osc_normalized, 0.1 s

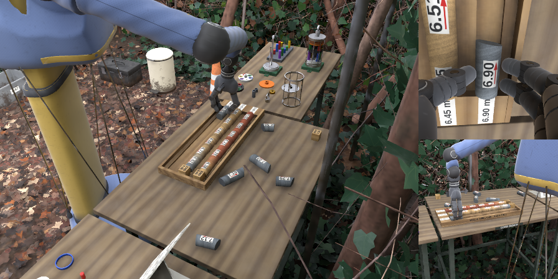R 631 7 48, -10 6 -99, -86 49 12, 32, tips 0 -28 176, 15 27 178, -15 27 178. Base. Camera 605 -1410 953, -3 79 -61, 100 1 -4

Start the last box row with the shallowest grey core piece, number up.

[0.066, -0.040, 0.100, 0.000, -0.001, -0.042, 0.53, 0.000, -0.007, 0.000, 0.000, 0.000, 0.000, 0.000, 0.000, 0.000, 0.000, 0.000, 0.000]
